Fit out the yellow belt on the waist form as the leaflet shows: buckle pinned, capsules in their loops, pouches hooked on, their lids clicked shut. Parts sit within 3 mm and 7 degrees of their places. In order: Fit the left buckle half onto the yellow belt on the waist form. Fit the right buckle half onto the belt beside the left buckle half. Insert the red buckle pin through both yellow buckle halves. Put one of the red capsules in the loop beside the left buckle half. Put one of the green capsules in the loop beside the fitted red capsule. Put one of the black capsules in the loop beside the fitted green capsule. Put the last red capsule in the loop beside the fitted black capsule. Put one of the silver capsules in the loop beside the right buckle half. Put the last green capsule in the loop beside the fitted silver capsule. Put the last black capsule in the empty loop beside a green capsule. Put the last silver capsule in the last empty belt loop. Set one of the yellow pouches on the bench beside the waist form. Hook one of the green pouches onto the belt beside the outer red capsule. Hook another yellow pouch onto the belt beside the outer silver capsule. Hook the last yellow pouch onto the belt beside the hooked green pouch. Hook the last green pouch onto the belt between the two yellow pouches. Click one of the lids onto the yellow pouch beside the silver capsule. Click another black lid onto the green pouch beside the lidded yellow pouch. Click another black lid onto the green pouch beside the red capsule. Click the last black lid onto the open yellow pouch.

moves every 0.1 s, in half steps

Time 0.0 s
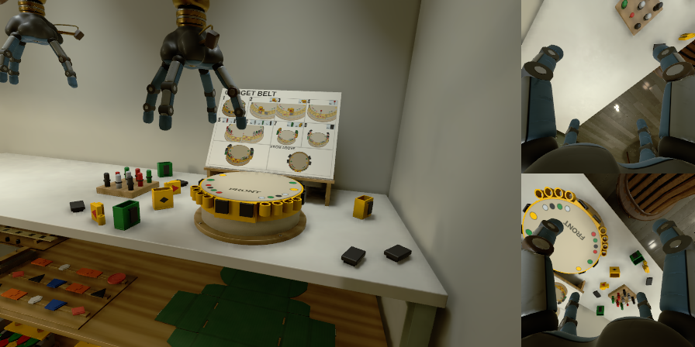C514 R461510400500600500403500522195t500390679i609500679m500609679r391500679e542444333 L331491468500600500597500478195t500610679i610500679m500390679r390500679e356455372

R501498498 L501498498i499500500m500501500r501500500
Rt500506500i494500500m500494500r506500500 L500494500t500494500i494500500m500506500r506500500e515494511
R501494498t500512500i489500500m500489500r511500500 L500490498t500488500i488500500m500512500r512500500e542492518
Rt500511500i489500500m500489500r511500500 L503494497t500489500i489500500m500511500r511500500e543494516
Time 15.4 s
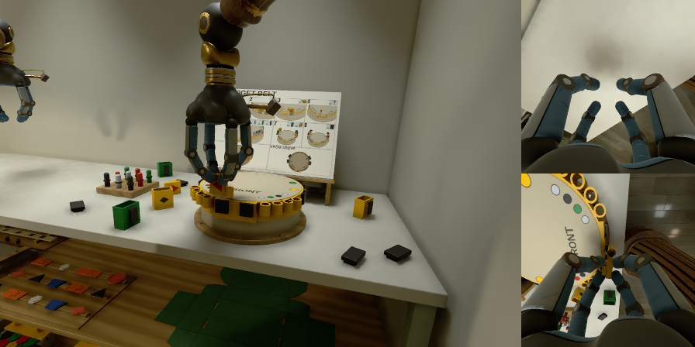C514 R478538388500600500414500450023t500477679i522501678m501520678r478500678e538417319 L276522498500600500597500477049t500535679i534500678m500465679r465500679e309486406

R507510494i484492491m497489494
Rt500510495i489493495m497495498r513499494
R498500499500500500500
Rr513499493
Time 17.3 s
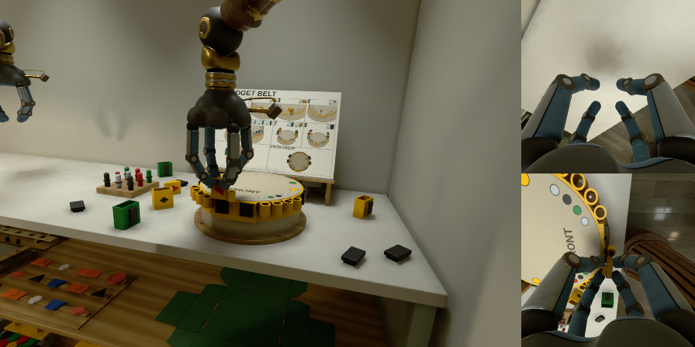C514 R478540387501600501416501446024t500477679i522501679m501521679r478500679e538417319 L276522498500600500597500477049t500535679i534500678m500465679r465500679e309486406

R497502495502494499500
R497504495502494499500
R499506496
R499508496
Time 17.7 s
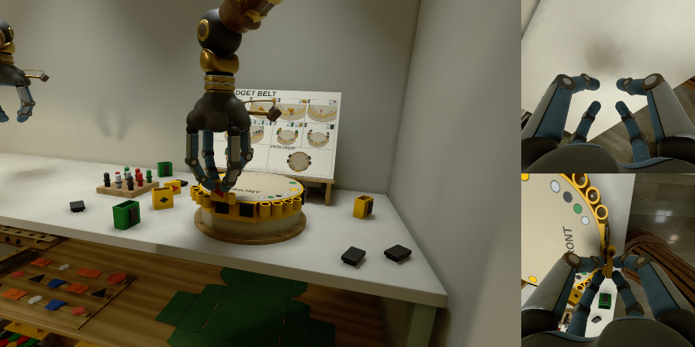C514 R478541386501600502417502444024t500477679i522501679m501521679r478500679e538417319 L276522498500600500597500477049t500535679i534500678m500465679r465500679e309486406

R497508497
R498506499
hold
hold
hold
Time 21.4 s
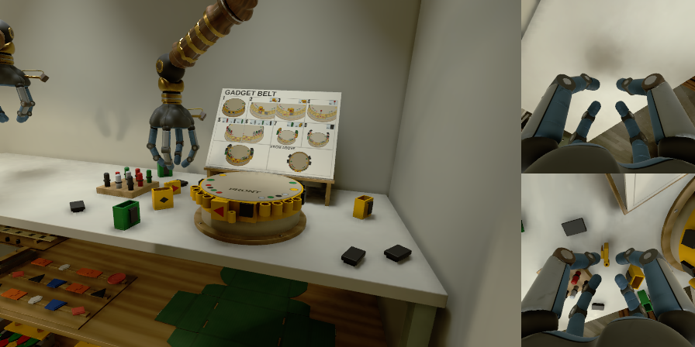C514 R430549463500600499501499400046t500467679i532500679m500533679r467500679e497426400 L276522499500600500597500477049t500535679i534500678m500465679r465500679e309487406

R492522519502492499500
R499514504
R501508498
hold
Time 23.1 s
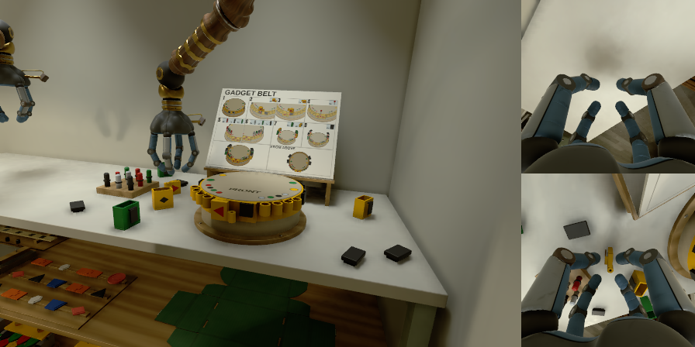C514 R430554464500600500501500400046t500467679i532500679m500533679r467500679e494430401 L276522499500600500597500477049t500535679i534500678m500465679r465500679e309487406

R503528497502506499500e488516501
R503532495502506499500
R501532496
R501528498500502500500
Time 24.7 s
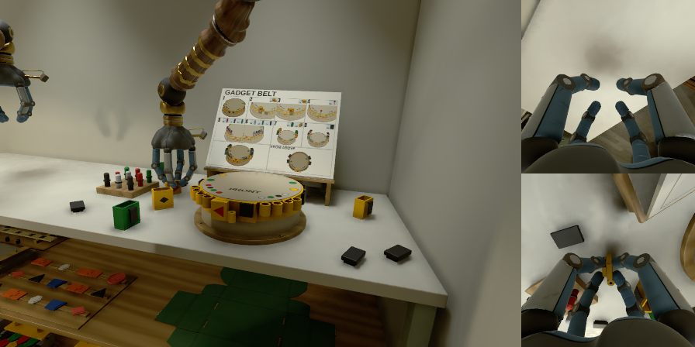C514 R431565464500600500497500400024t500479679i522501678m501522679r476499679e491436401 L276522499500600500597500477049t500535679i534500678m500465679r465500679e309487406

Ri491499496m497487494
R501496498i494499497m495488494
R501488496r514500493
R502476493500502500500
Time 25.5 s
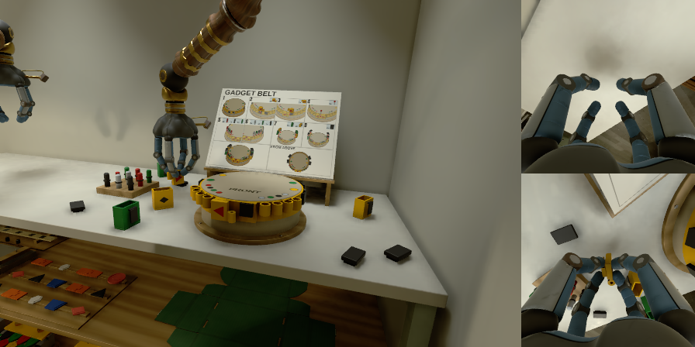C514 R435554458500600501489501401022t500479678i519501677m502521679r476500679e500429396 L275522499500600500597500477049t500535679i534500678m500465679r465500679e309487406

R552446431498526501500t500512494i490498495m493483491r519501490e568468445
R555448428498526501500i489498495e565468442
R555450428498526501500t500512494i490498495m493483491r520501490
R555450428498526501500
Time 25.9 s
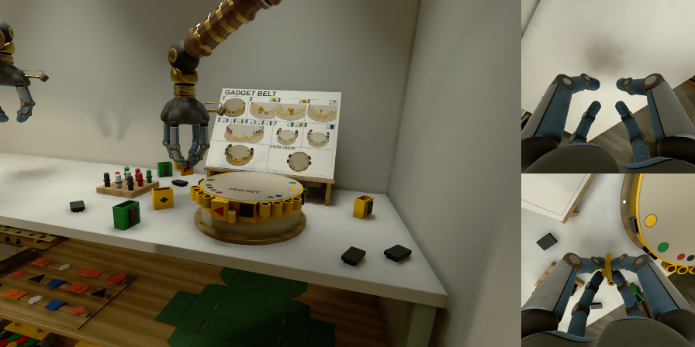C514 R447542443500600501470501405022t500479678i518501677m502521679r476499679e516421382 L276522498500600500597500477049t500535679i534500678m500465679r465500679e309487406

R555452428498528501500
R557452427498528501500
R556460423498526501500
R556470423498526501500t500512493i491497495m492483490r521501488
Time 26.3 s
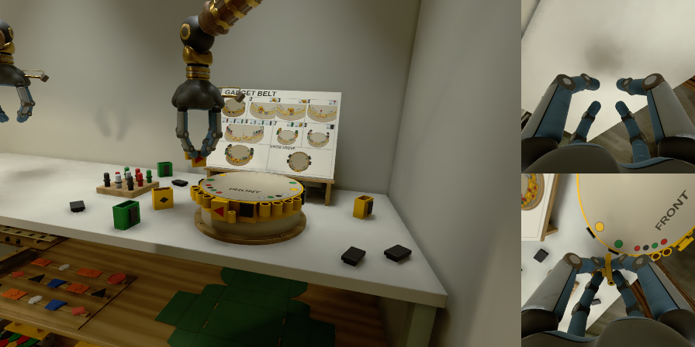C514 R460532427500600502451501413022t500479678i518501677m502521679r476499679e529414363 L276522499500600500597500477049t500535679i534500678m500465679r465500679e309487406

R558486423498528501500
R560498422498528501500e530486416
R561506418498526501500t500510494i495497497m491486492r517502491
R561510418498526499500t500509495i497497498m492487493r515502492
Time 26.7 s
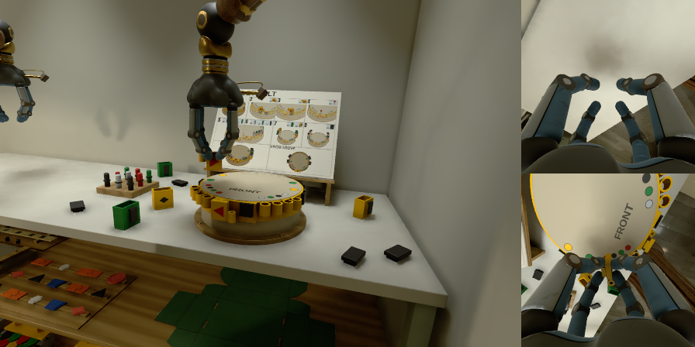C514 R473531410499600501434500425022t500479678i518500677m502521678r476499679e537411342 L276522499500600500597500477049t500535679i534500678m500465679r465500679e309486406

R559512418498526499500i498497499m492488494
R560512420498526501500r517502491
R558514421498526501500
R553516428499524498500
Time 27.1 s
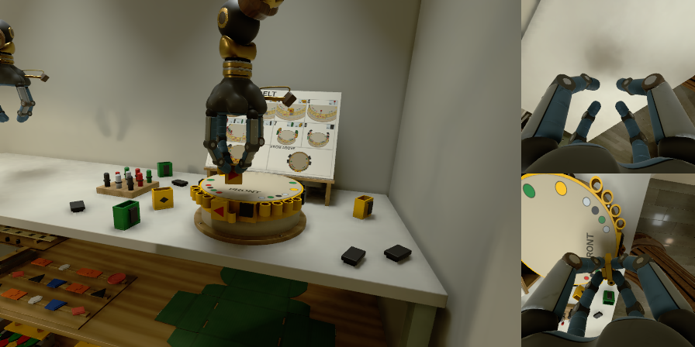C514 R485533394499600500421500438022t500479678i519500677m502521679r476499679e539409319 L276522498500600500597500477049t500535679i534500678m500465679r465500679e309486406

R540518446499518498500
R525520460500512500500
R511516480500506500500
R502510493
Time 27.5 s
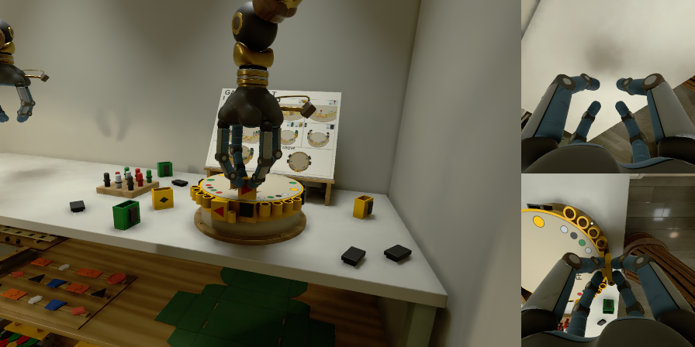C514 R493538383499600501414500449022t500479678i519500677m502521679r476499679e539410308 L276522498500600500597500477049t500535679i534500678m500465679r465500679e309486406

R499504498
R498500499
hold
hold
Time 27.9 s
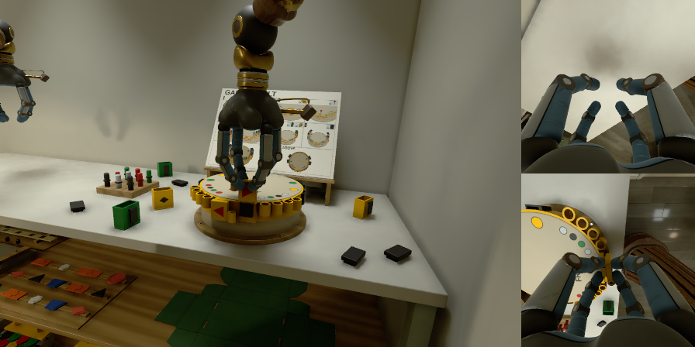C514 R494539383500600500414500449022t500479678i519500677m502521679r476499679e539411309 L276522499500600500597500477049t500535679i534500678m500465679r465500679e309486406

hold
hold
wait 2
R496498499
hold
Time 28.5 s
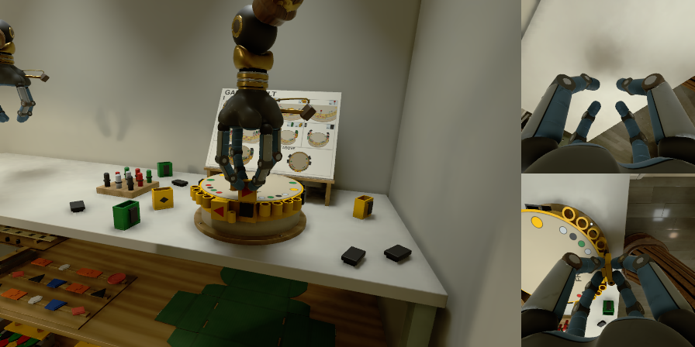C514 R494539383500600500414500449022t500479678i519500677m502521679r476499679e539411309 L276522499500600500597500477049t500535679i534500678m500465679r465500679e309486406

R496498499
hold
Rt499510495m493488494r518502490
hold
R498498499500502500500
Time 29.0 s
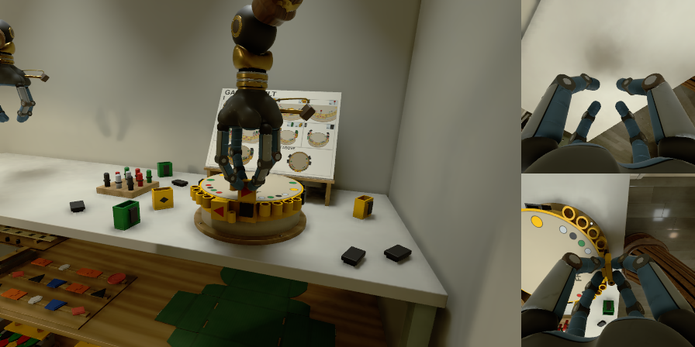C514 R493539383500600500414500449022t500479678i519500677m502521679r477499679e539411309 L276522498500600500597500477049t500535679i534500678m500465679r465500679e309486406

hold
R497500497501504502500
R497502495503508503500
R497504495503510503500
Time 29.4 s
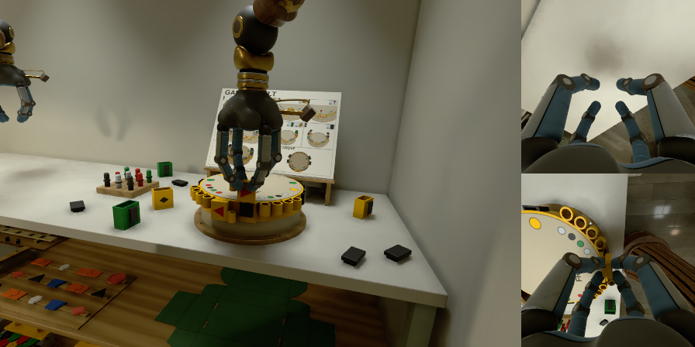C514 R493540383498600501412499452022t500479678i519500677m502521679r477499679e538412307 L276522499500600500597500477049t500535679i534500678m500465679r465500679e309486406

R495504495501510502500
R495506497501508502500
R498508499
R498510499
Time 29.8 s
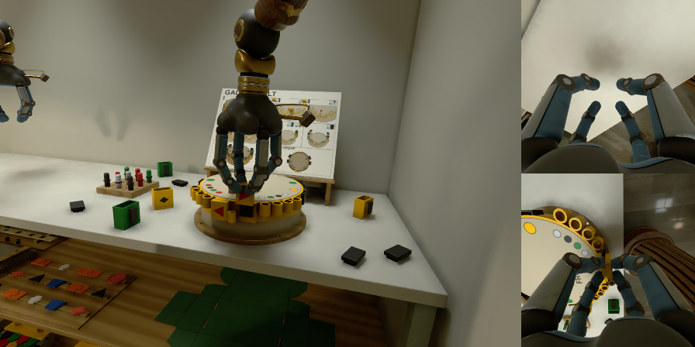C514 R493541383497600502410498457022t500479678i519500677m502521679r477499679e538414305 L276522498500600500597500477049t500535679i534500678m500465679r465500679e309486406

R498506499500502500500
R498502499
R498500499502500499500
hold
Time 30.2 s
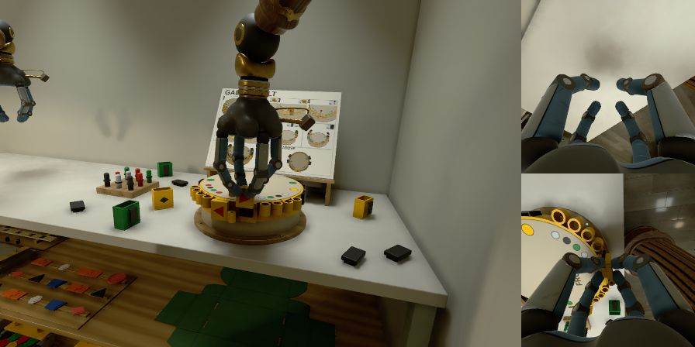C514 R493543383496600502409498458022t500479678i519500677m502521679r477499679e537415305 L276522499500600500597500477049t500535679i534500678m500465679r465500679e309486406

hold
hold
R498502499
R498510499t499507496i498498499m496491495r513502493
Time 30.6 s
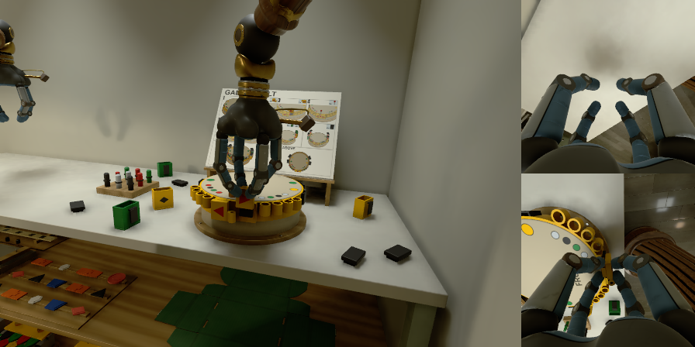C514 R493543383497600502409498458022t500479678i519500677m502521679r477499679e537415305 L276522498500600500597500477049t500535679i534500678m500465679r465500679e309486406

R498518499t500502499i499499500m498497499r505501498
R498522499t500499500i501500500m500501500r499500500
R498518499t500499500i501500500m499501500
R498512499t500498500i502500500m499502500r498500500
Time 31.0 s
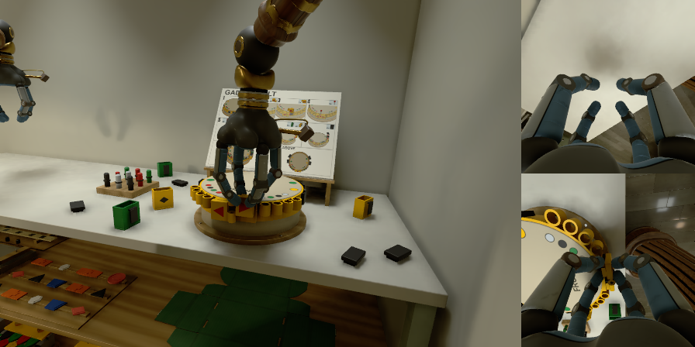C514 R493548383497600502409498458026t500477678i521501678m503523679r475499679e537418306 L276522498500600500597500477049t500535679i534500678m500465679r465500679e309486406

Rt500498500i503499500m499502500r498500500
Rt500493500i507499500m499507499r495500499
Rt500488501i510499501m498510500r490500500
R499500498t500487501i509500501m498508500r492501500
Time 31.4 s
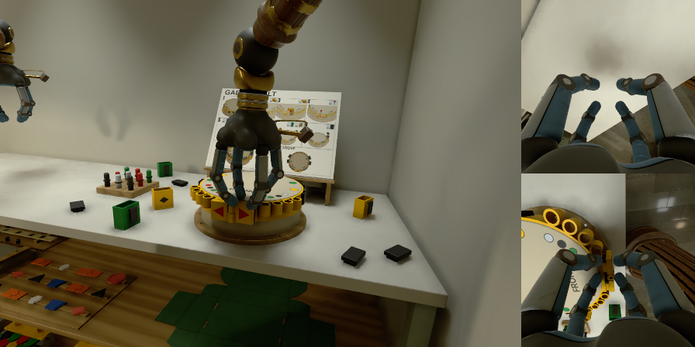C514 R493548383497600502409498458040t500471677i529500678m502530679r468499679e536419306 L276522498500600500597500477049t500535679i534500678m500465679r465500679e309486406

Rt500490501r497501500
R499498498t500491502
R498492499t500494502r501500500
R492484502t500497501i498500500m499498500r502500500
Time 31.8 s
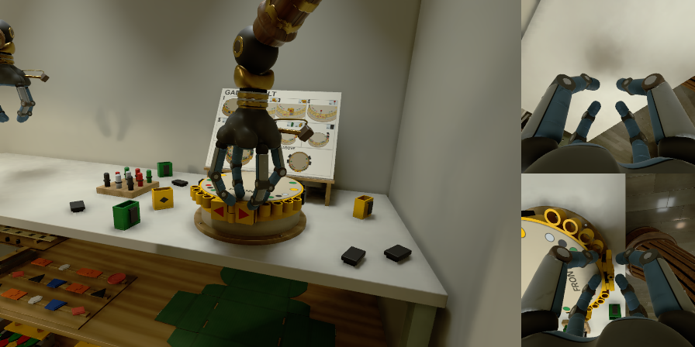C514 R493548383497600502409498458051t500462679i532500678m501533679r467500679e537419306 L276522498500600500597500477049t500535679i534500678m500465679r465500679e309486406

R479476514t500508500i492500500m499492500r508500500
R463474526t500512500i489500500m500488500r512500500
R445480541500498500500t500512500i490500500m500490500r511500500
R429488554t500511500i495500500r505500500
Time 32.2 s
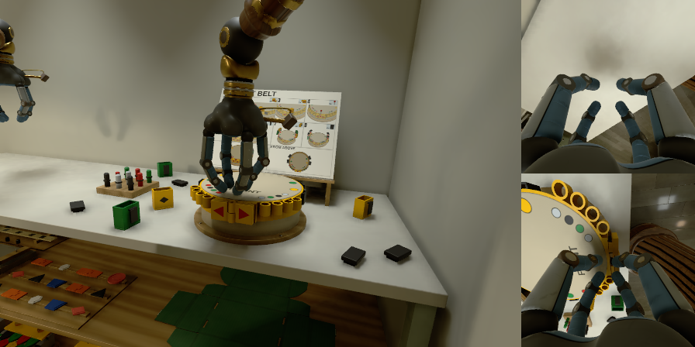C514 R485543389497600502410498457031t500473679i523500679m500523679r477500679e537420312 L276522498500600500597500477049t500535679i534500678m500465679r465500679e309486406

R421496560498498499500t500505500i497500500r503500500
R419500561499498498500t500501499i498500499m500497499r503500499e482550589
R417500561500498500500t500504497i492500496m500492496r508500496e475552587
R417500561500498500500t500502500i500499500m500500501r501500500
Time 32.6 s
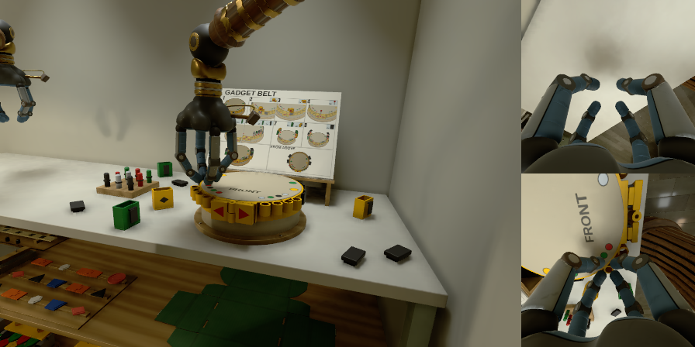C514 R466543405497600501410498456017t500480677i517500677m500517677r483500677e533430331 L276522499500600500597500477049t500535679i534500678m500465679r465500679e309487406

R417500561i502500501m500502501r498500501
R419500561501498498500
R419498561501496498500
R419500561
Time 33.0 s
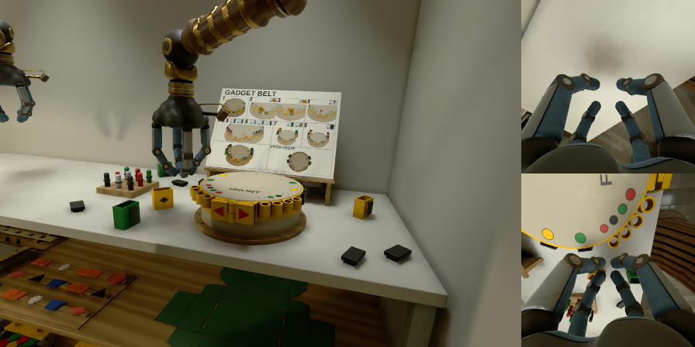C514 R450543417498600501411499454020t500480679i520500678m500520679r480500679e525438351 L276522499500600500597500477049t500535679i534500678m500465679r465500679e309487406

R419500561500498500500
R421500560
R421500560502498499500
R421500560502498499500
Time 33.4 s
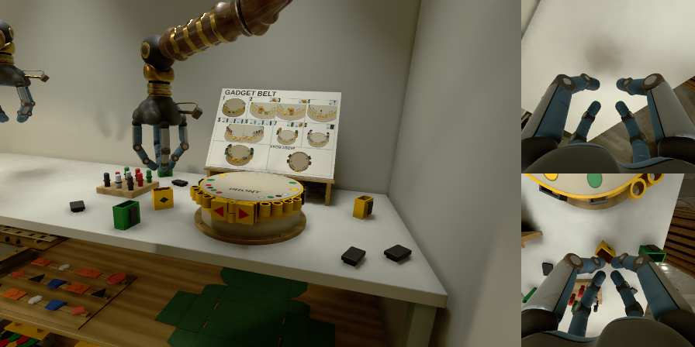C514 R430544433498600500412499453021t500480679i520500678m500520679r480500679e513444370 L276522499500600500597500477049t500535679i534500678m500465679r465500679e309487406

R421500560502498499500
R421500560502498499500
R419500561502498499500
R421500560502498499500
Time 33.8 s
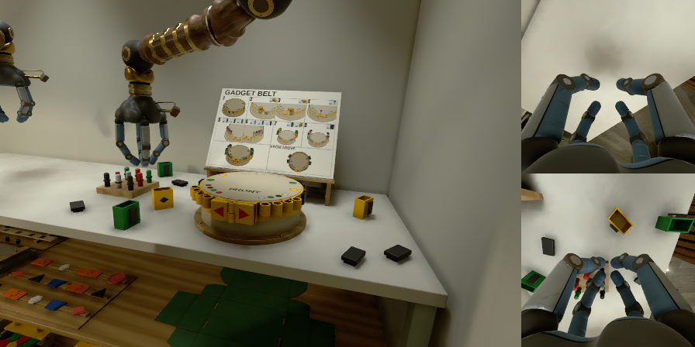C514 R414544445499600500412499452021t500480679i520500678m500520679r480500679e498448386 L276522499500600500597500477049t500535679i534500678m500465679r465500679e309487406

R421500560502498499500
R421498560502498499500e418498567
R423498560502498499500e417492563
R423500562e413494556
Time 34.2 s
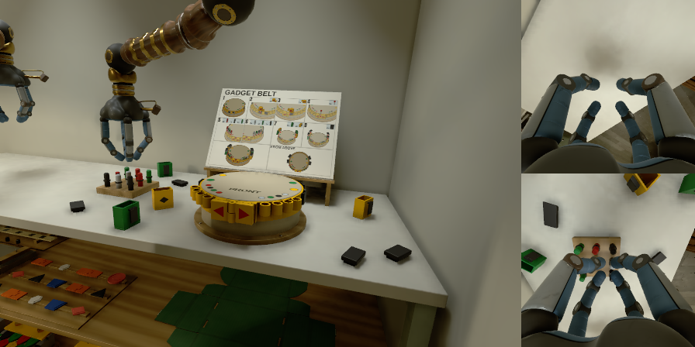C514 R396544459500600499413500450021t500480679i520500678m500520679r480500679e479448401 L275522499500600500597500477049t500535679i534500678m500465679r465500679e309487406

R426504557502498501500
R435506550
R452510537502498499500
R469516525
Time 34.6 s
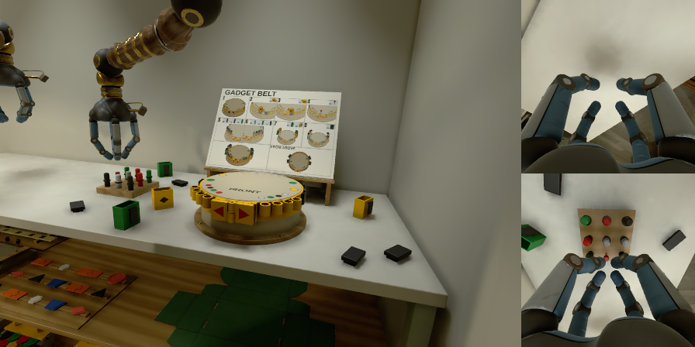C514 R381547471501600499414500449021t500480679i520500678m500520679r480500679e462448410 L275522499500600500597500477049t500535679i534500678m500465679r465500679e309487406

R485516512
R497510503
R504504499
hold
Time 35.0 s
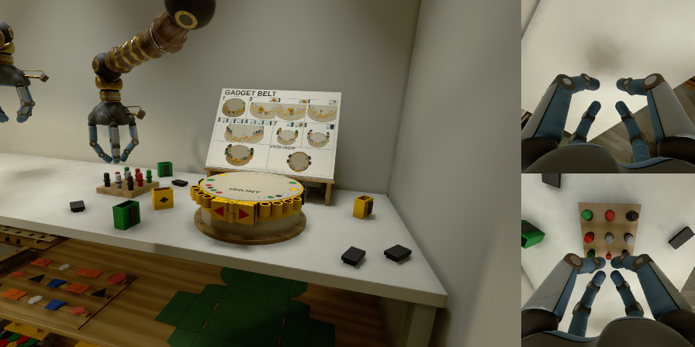C514 R380549472501600500414500449021t500480679i520500678m500520679r480500679e458449410 L276522499500600500597500477049t500535679i534500678m500465679r465500679e309487406

hold
hold
hold
hold
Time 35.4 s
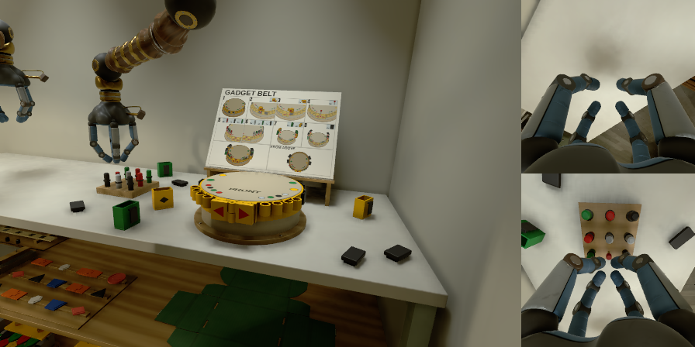C514 R379549472500600500414500449021t500480679i520500678m500520679r480500679e458449410 L275522499500600500597500477049t500535679i534500678m500465679r465500679e309487406

R505498495
hold
hold
hold
hold
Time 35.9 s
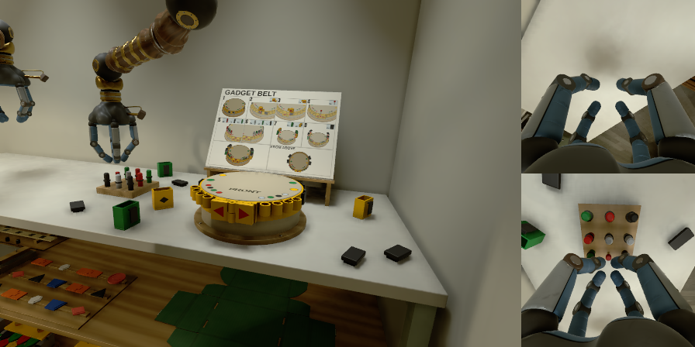C514 R380549472500600500414500449021t500480679i520500678m500520679r480500679e459449410 L275522499500600500597500477049t500535679i534500678m500465679r465500679e309487406

R501504498
R501512498
R501522496
R501528496
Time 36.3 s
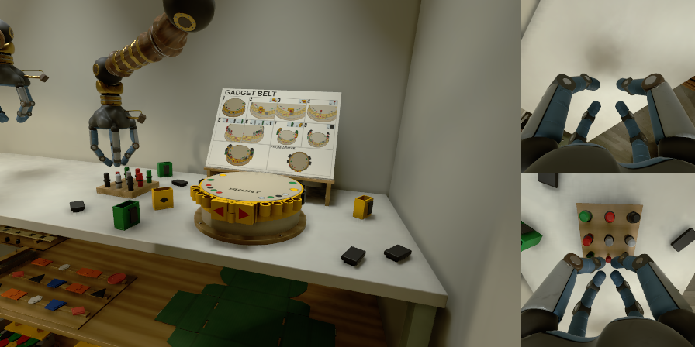C514 R380553472500600500414500449021t500480679i520500678m500520679r480500679e458450410 L275522499500600500597500477049t500535679i534500678m500465679r465500679e309487406

R501532496e487508497
R503530497502500501500
R503526497
R503522497t500503500i498500500m500497500r502500500
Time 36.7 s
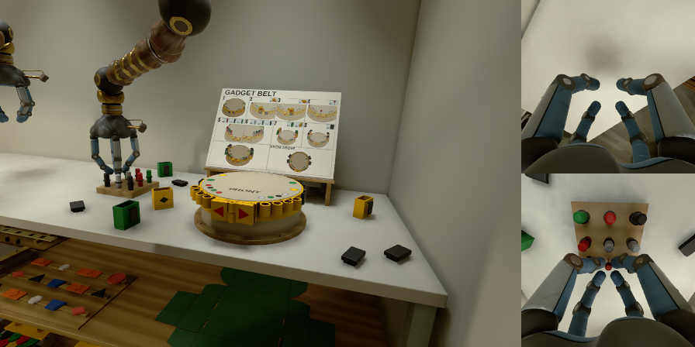C514 R380560472500600500414500449020t500480679i520500679m500520679r480500679e456452409 L275522499500600500597500477049t500535679i534500678m500465679r465500679e309487406

R501514498t500505500i496500500m500495500r505500500
R501506498t500505500m500495500
R501502498t500505500i495500500m500495500r505500500
Rt500505500i495500500m500495500r505500500
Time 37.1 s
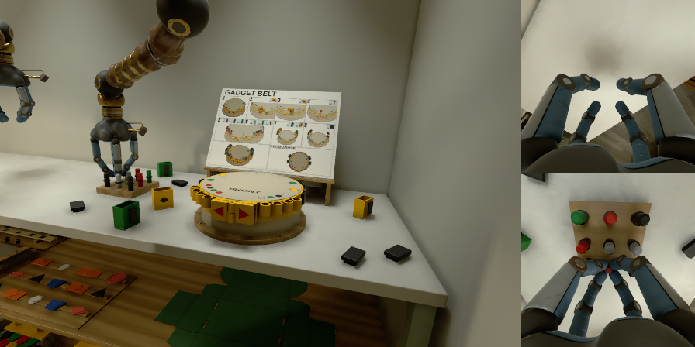C514 R380561472500600500414500449011t500485679i516500679m500516680r485500679e455454408 L275522499500600500597500477049t500535679i534500678m500465679r465500679e309487406

Rt500500499i495500500m500499500r505500500
Rt500503498i496500498m500494497r504500498
R501498496t500508495i490500493m500487492r510500493
R501488496t500513493i484500489m500482489r516500489
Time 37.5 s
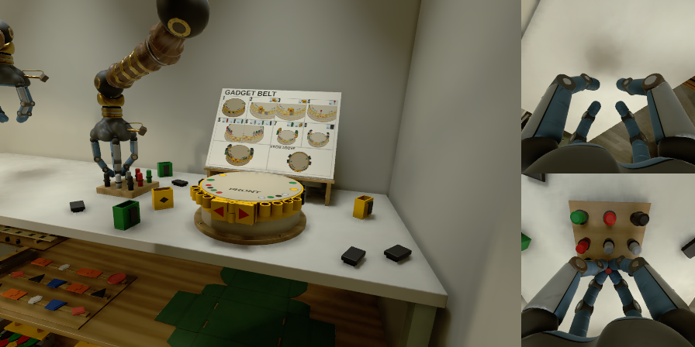C514 R380561472500600500414500449008t500486679i515500679m500514679r486500679e455454408 L275522499500600500597500477049t500535679i534500678m500465679r465500679e309487406

R501474498t500513493i483500489m500481488r517500489
R505454495
R513440488500502500500m500482489
R529440476500508500500e545478499
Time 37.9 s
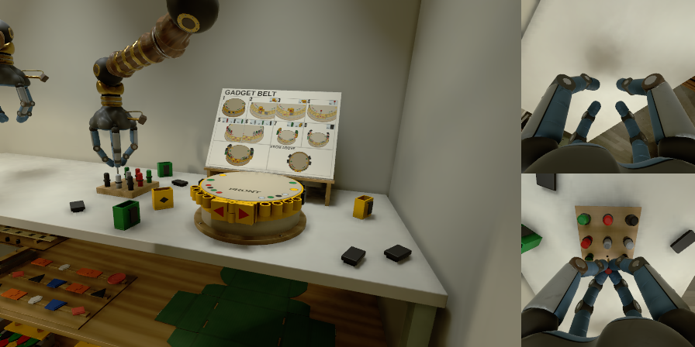C514 R382551470500600501413501450008t500487679i514500678m500514679r487500678e460451408 L275522499500600500597500477049t500535679i534500678m500465679r465500679e309487406

R544450462498512501500
R561466447498516501500
R575480439498520501500
R579488432498522499500e579508448
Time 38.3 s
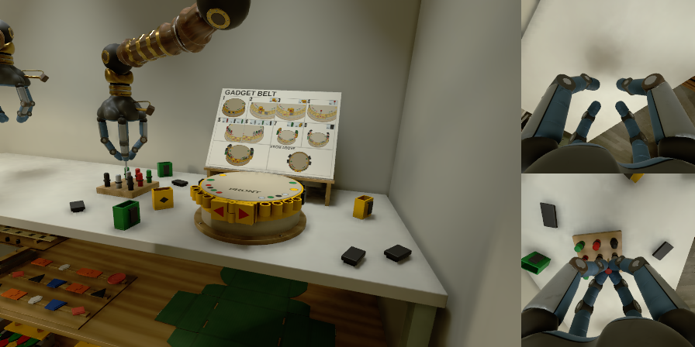C514 R396544459500600501407500462008t500487679i514500678m500514679r487500678e477450401 L276522499500600500597500477049t500535679i534500678m500465679r465500679e309487406

R579488432498524499500e576506445
R581488431498524501500e574506437
R581490431498522501500
R581490429498522499500
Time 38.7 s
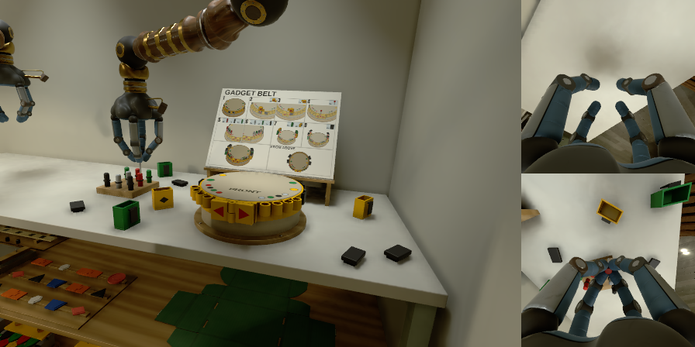C514 R413541444500600502402500479007t500487679i514500678m500514679r487500678e495451386 L276522499500600500597500477049t500535679i534500678m500465679r465500679e309486406

R581490429498522499500
R579490432498522499500
R579490432498524501500
R581490431498524501500
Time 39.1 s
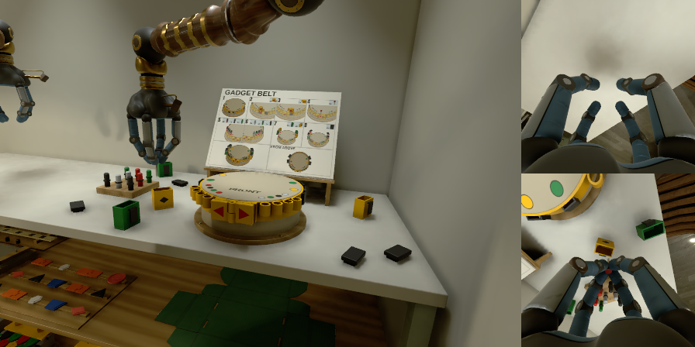C514 R431539429499600501400499497007t500487679i514500678m500514679r487500678e510452367 L276522499500600500597500477049t500535679i534500678m500465679r465500679e309486406

R579490432498522499500e553484418
R579490432498522499500
R580488434498522499500
R579488432498522501500
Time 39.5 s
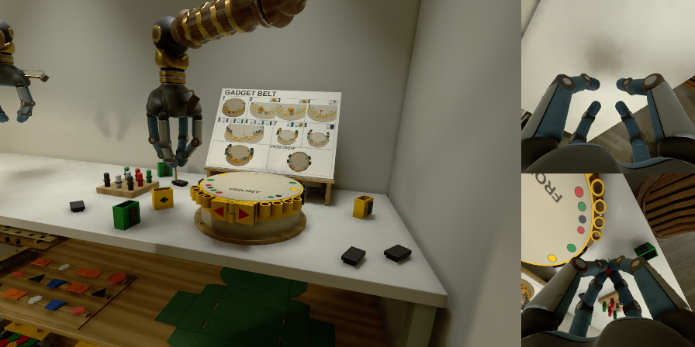C514 R448537415500600501401500513007t500487679i514500678m500514679r487500678e521448345 L276522499500600500597500477049t500535679i534500678m500465679r465500679e309486406

R579488432498524501500
R577490432498524499500
R577490432498522499500
R578488434498522501500
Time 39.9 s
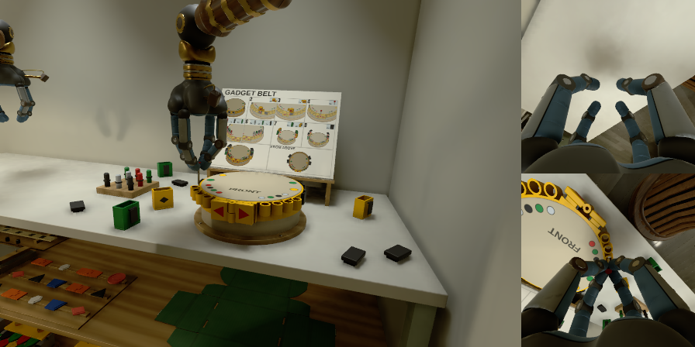C514 R464535402500600501404500529007t500487679i514500678m500514679r487500678e528442322 L276522498500600500597500477049t500535679i534500678m500465679r465500679e309486406

R576488435498522501500
R572492436499520498500
R567496441499520498500
R552502453498516501500
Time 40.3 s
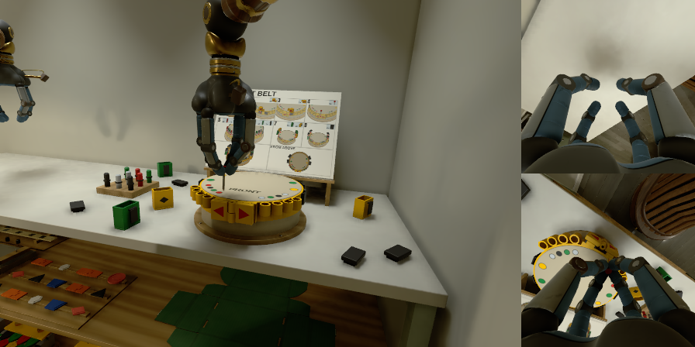C514 R482533386500600501411500546007t500487679i514500678m500514679r487500678e530435300 L276522498500600500597500477049t500535679i534500678m500465679r465500679e309486406

R536508470498510501500
R517512485
R505510495499502498500
hold
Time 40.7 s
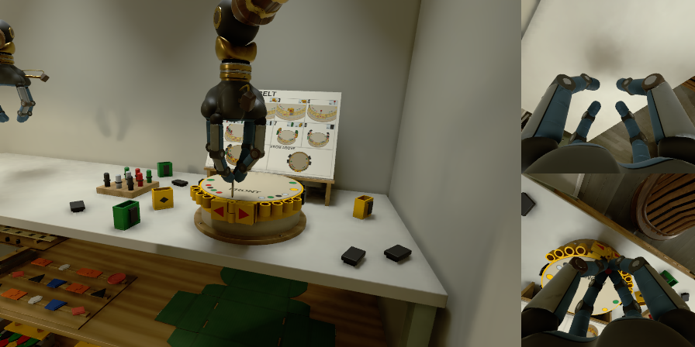C514 R486536384500600500413500549007t500487679i514500678m500514679r487500678e529434294 L276522499500600500597500477049t500535679i534500678m500465679r465500679e309486406

R497500497
R497498497
hold
hold
hold
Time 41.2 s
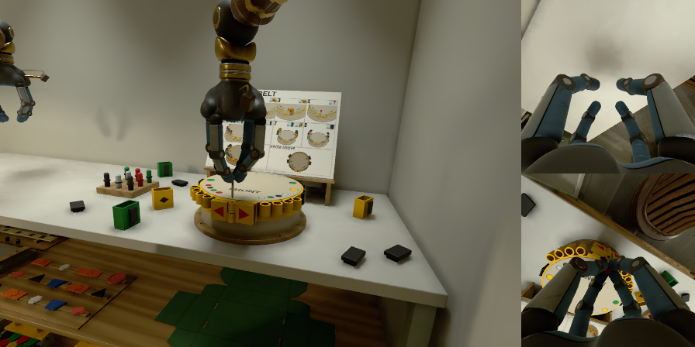C514 R486536384500600500413500549007t500487679i514500678m500514679r487500678e529434294 L276522498500600500597500477049t500535679i534500678m500465679r465500679e309486406

hold
hold
R496498499
R494498500
hold
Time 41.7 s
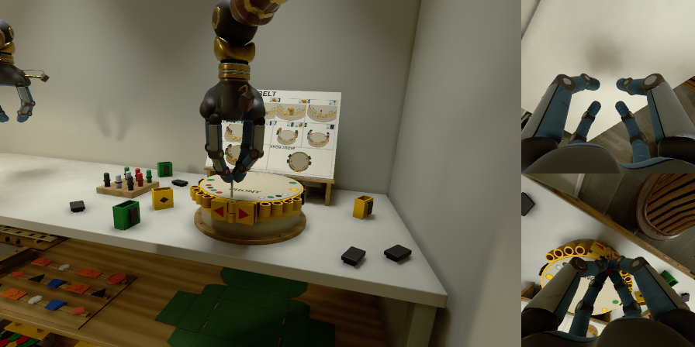C514 R485536384500600500413500549007t500487679i514500678m500514679r487500678e529434295 L276522498500600500597500477049t500535679i534500678m500465679r465500679e309486406

hold
hold
R498502499
R498508499
R496512501
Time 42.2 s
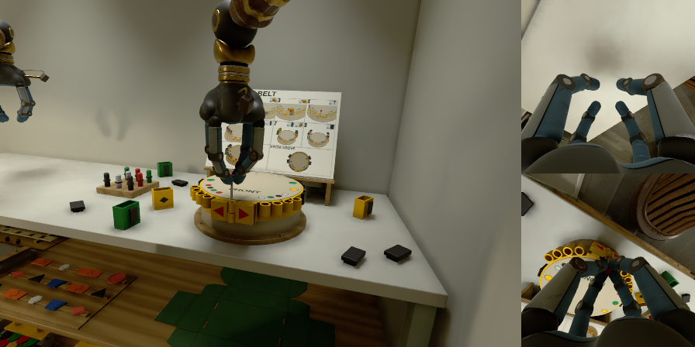C514 R485537384500600500413500549007t500487679i514500678m500514679r487500678e529435295 L276522498500600500597500477049t500535679i534500678m500465679r465500679e309486406

R496514501
R498510499
R498506499
hold
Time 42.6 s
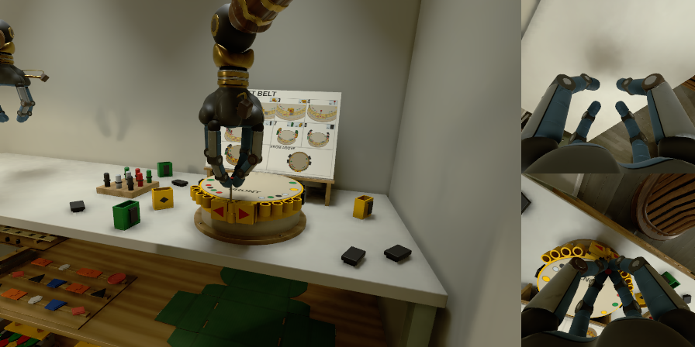C514 R484539384500600500413500548007t500487678i514500678m500514679r487500678e529436295 L276522498500600500597500477049t500535679i534500678m500465679r465500679e309486406

R499506498
hold
Ri484501491r516499490
hold
R499502498
